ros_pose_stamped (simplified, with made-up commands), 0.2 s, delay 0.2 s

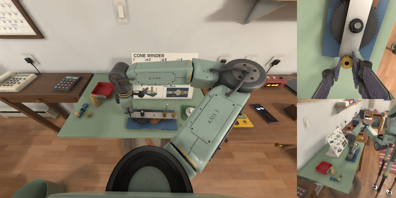R 541 109 81, 0 0 -100, -98 -20 0, 22. Base. Head 1 49. Camera 234 1 543, 66 1 -75, 1 -100 0
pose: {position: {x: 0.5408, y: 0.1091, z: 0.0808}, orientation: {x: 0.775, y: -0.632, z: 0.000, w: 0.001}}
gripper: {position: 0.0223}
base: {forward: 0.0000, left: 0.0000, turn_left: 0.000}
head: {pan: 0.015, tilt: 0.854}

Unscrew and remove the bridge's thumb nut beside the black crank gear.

pose: {position: {x: 0.5408, y: 0.1091, z: 0.0818}, orientation: {x: 0.935, y: -0.355, z: 0.000, w: 0.001}}
gripper: {position: 0.0158}
head: {pan: 0.013, tilt: 0.854}
